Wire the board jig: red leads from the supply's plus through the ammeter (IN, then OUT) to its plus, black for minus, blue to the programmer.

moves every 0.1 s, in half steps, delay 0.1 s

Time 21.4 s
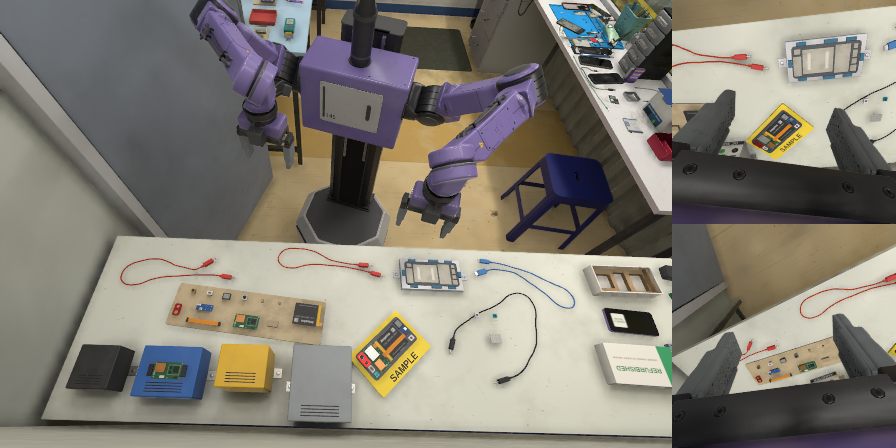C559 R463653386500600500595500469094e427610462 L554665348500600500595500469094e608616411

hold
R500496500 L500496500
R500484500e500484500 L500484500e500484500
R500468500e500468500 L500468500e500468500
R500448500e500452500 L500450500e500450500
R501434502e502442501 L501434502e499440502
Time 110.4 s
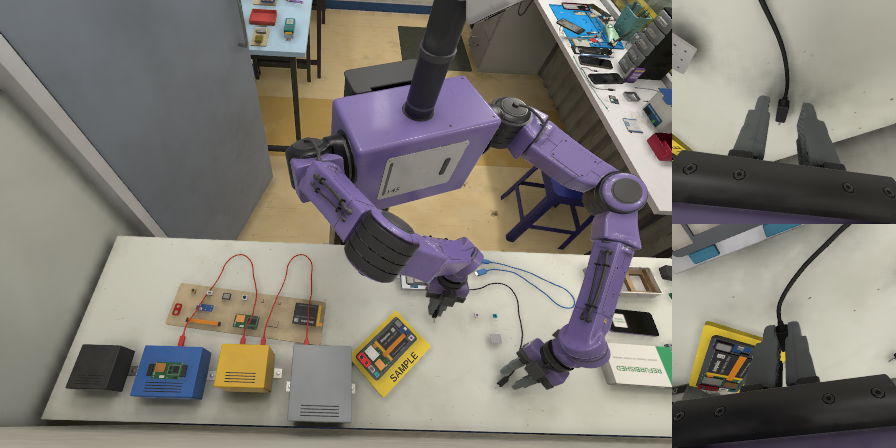C559 R573720313496595470599500484011e518610306 L617728272466592479553500415031e659643356

L485508492
L490506494
hold
L498504499
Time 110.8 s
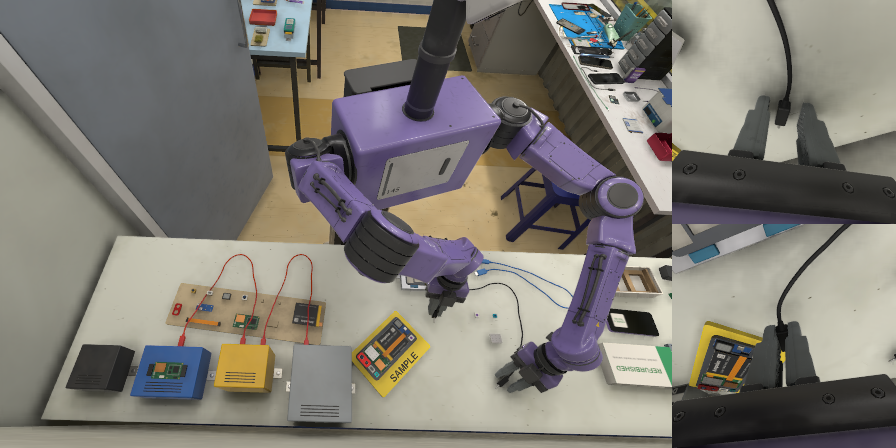C559 R573720313496595470599500484011e518610306 L615730270467592479554500416031e657644354

hold
hold
L498504499500502500469
hold
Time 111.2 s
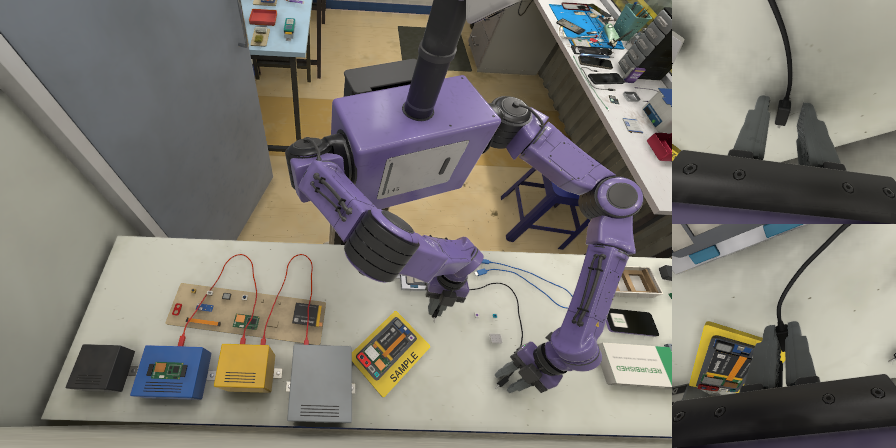C559 R573720313496595470599500484011e518610306 L615730270467592479554500416028e656644354

hold
hold
R498492499500498500500 L500498500
R493478498 L500488500
R486450495500494500500e467468501 L502464508500496500500
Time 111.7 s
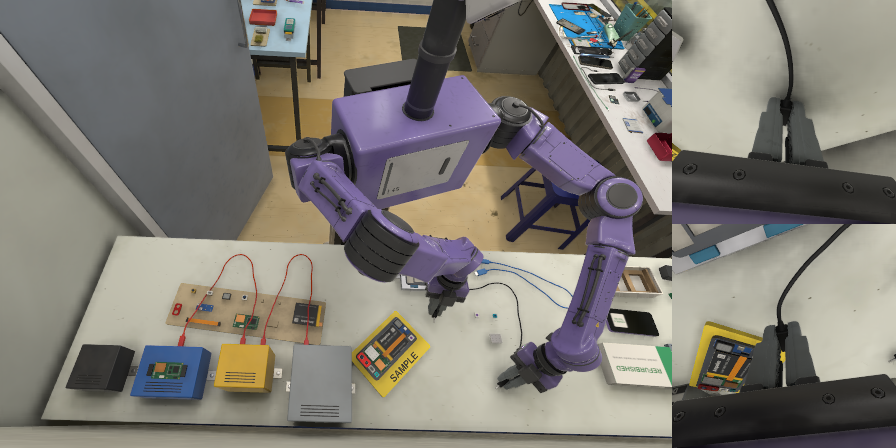C559 R573720313496595470599500485011e518610306 L615730270467592479554500416011e656644354

R479418491501490502500e445450502 L507434517500490500500
R468390488501486502500e419436505 L511408534500484500500
R460374484500482500500e399432509 L516388552500476500500
R448370477498480501500e379436512 L522378565501470502500
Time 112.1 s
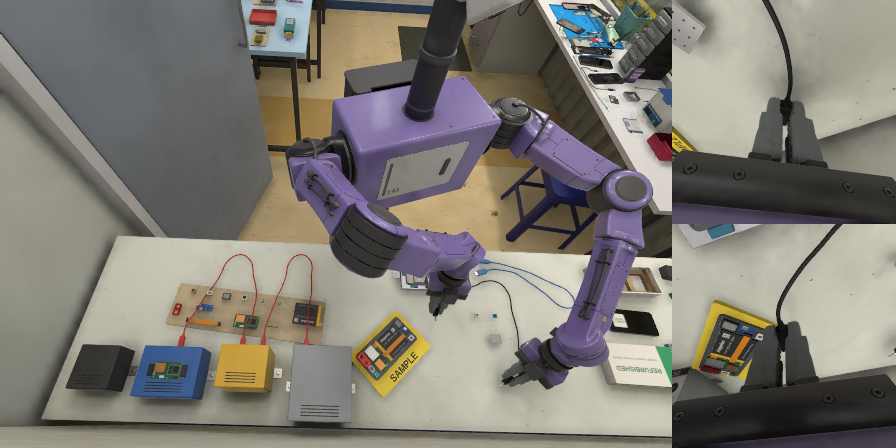C559 R570709312497595470599500489011e511603307 L616723272468592477557500418011e660639357

R437372467500478500500e365448514 L526374574501466502500
R428378457501476502500e353462517 L523374577501464502500
R422384449501474502500e346478521 L519376578502464499500
R415398440501472502500e343498526 L508384576502460499500
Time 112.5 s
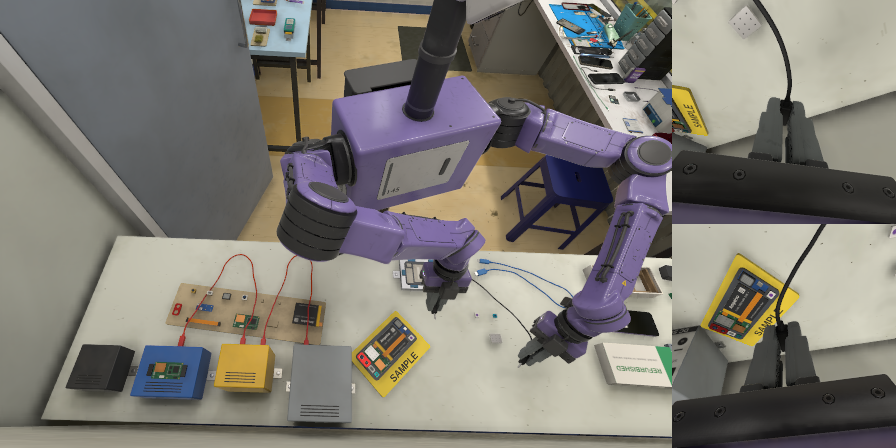C559 R562690307501595470600499500011e490594308 L619704282472591471570500429011e668626370

R408414429501472502500e346518527 L495394574502456499500
R403432418500472500500e350538528 L482402571502452499500
R398446407498474501500e359554530 L473408569502450499500
R397458403498474501500e372562532 L466414565502448499500
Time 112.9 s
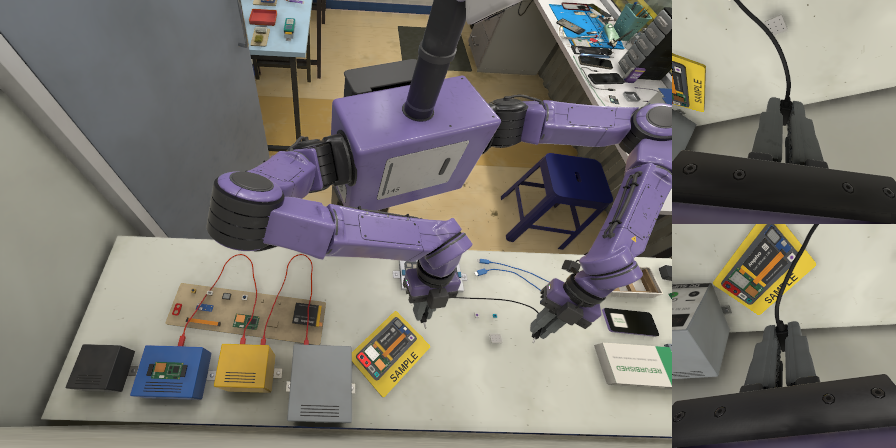C559 R548675297505595471599499515011e466596312 L620687294479592466584500446011e672617383

R399464403499476502500e389566532 L460420558500448500500
R411470414501478502500 L449430543500448500500
R430478432501482502500 L438444525500448500500e461430477
R452486453 L429458505502448499500e443422451
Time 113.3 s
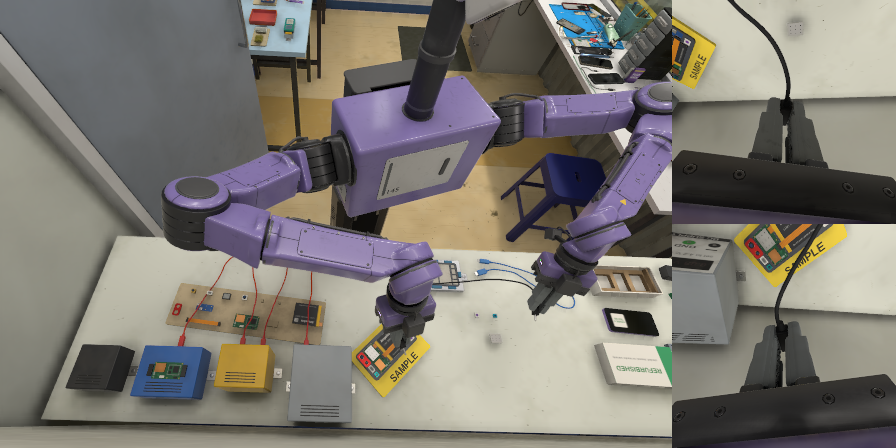C559 R534668282509595471596499529011e447605317 L614674303489591461596500471011e671609389

L421468492500450500500e429420436
R488498487 L428476486500456500500
L441482487501466502500
L461488492499476502500
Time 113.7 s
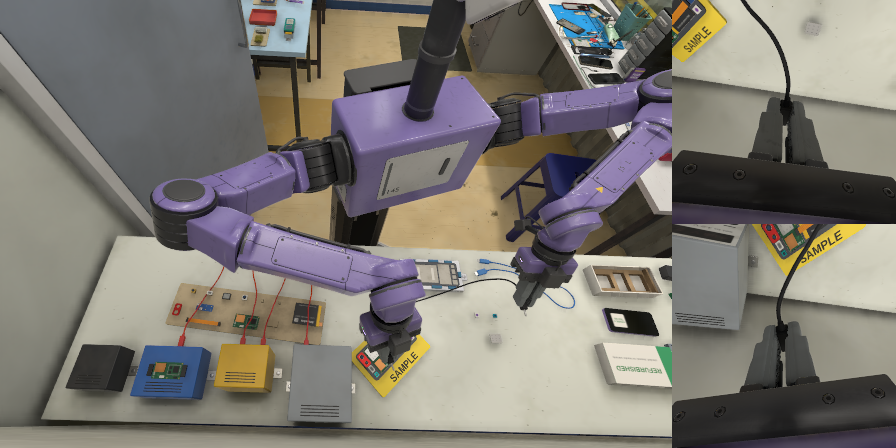C559 R528666276510595472594500533011e443609319 L602668303500592460600499498011e661597381

hold
hold
hold
hold
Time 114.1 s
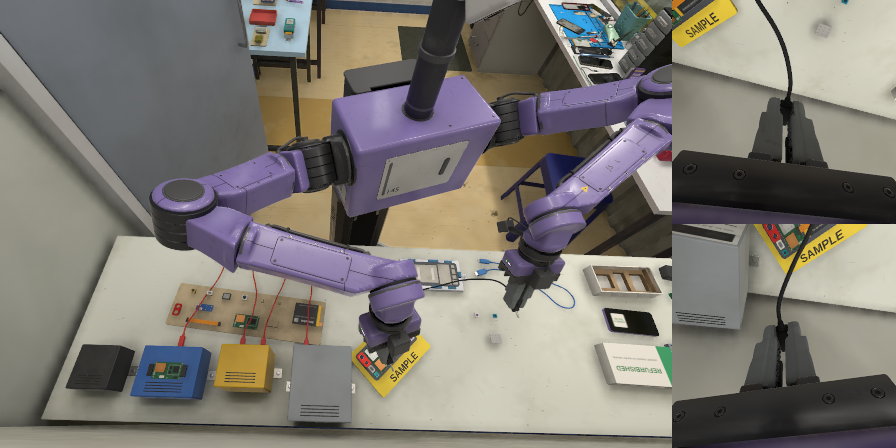C559 R527666276510595472594500533011e443609319 L597666302503592460600500508011e656592377

hold
hold
hold
hold
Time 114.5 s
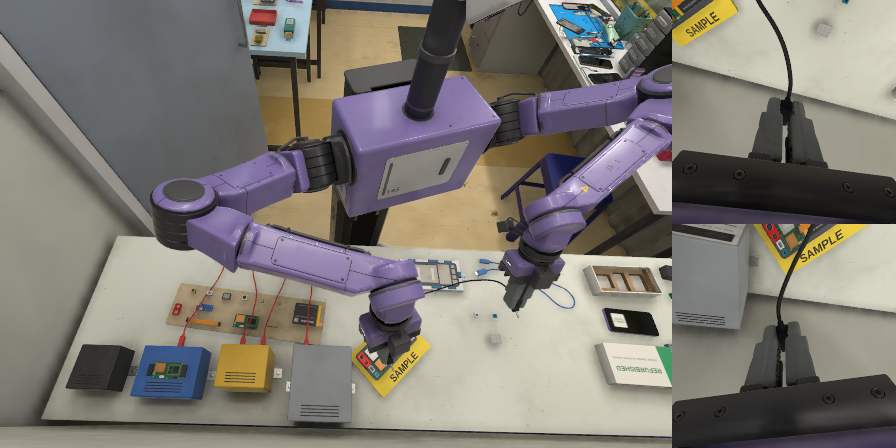C559 R527667276510595472594500533011e443609318 L597666302503592460600500509011e656592377

L500500500
hold
hold
hold
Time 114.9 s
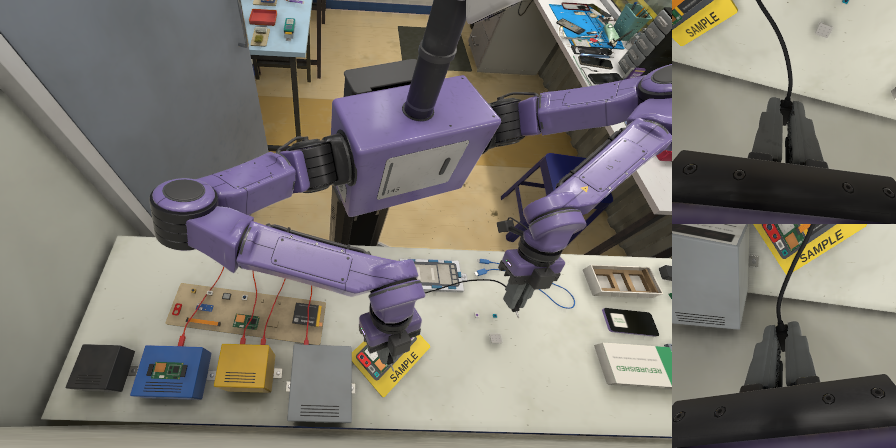C559 R528667276510595472594500533011e443609318 L597666302503592460600500509011e656592377

hold
B499500495
B497500485
B493500469
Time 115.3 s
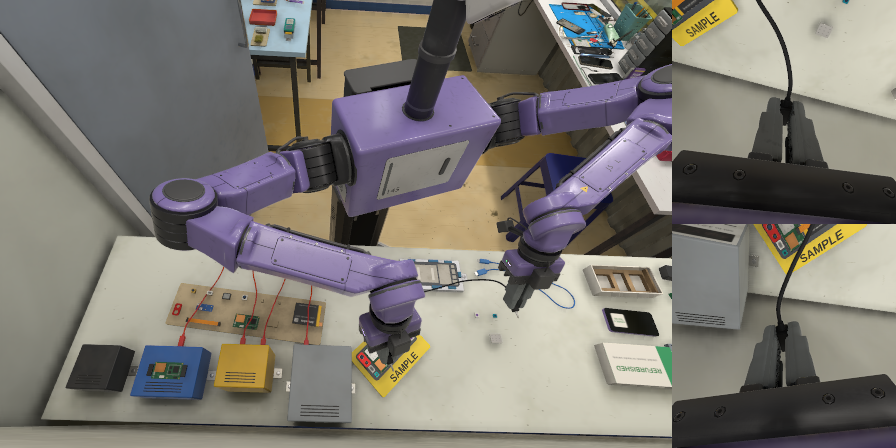C559 R527667276510595472594500533011e442609319 L597666302503592460600500508011e656592377

L496498501 B490500455
R493498504 B487501442
L494498502 B485501433
L496498501 B483501426
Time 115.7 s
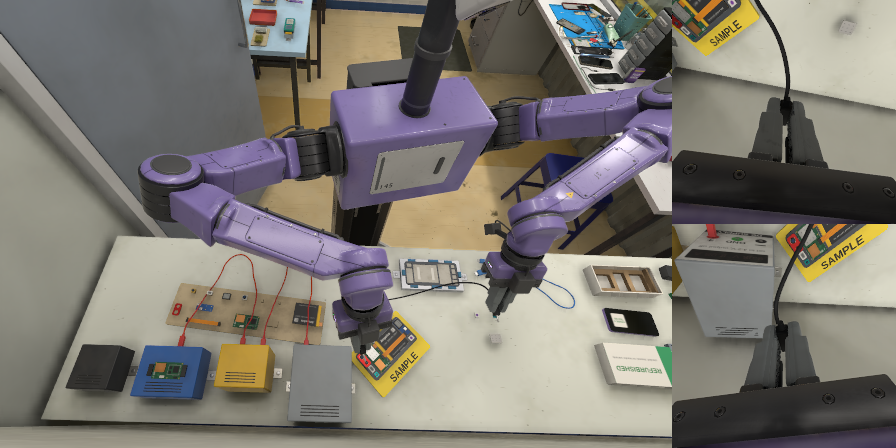C559 R512667282506595471598500522011e432609334 L584666300498592460600500497011e651592368

B483501423
B483501422
L500500500 B483501424
R500500500 B484501429
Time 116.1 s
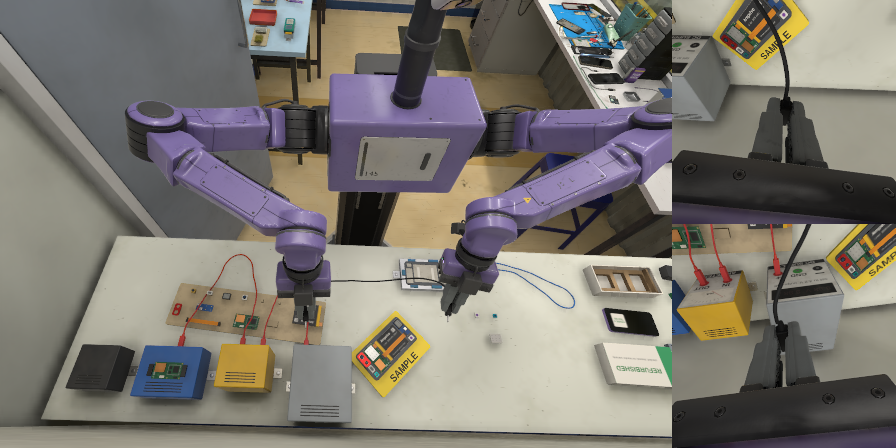C559 R485666299500595470600500500011e418609367 L559666300490592461597500475011e639592351

B486501436
B488501447
L504500499 B491500461
R503500497 B494500475
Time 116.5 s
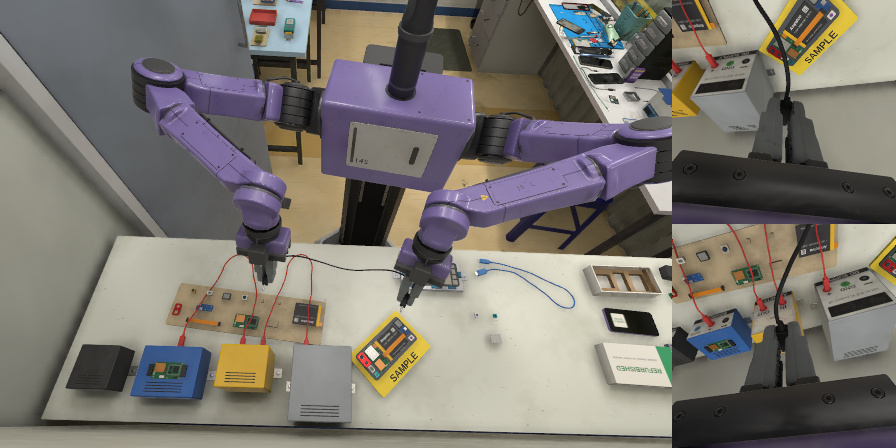C559 R464666317495595470598500482011e412609396 L537666304483592464591500458011e626592340

B497500488
R505500495 L505500497 B499500487
R501500498 L501500498 B500500474
B500500457
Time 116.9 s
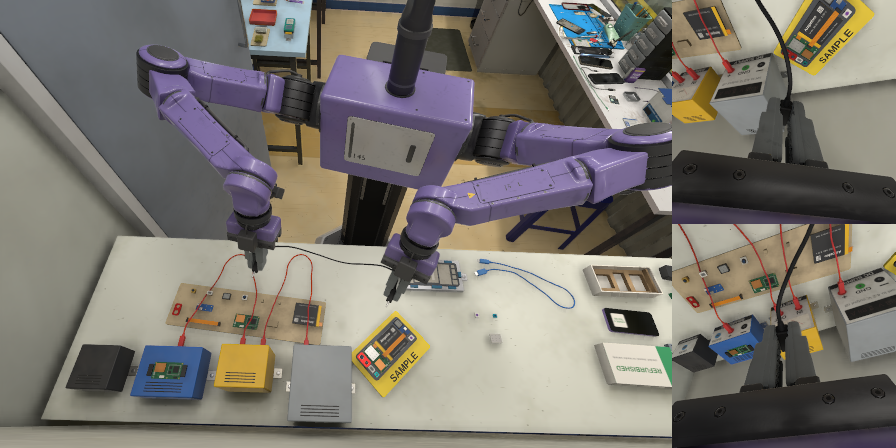C559 R460666323493595471597500477011e412609404 L532666306481592465588500453011e622592337

B500500452
L495498503499500498500 B500500461
L499500502 B500500480
hold
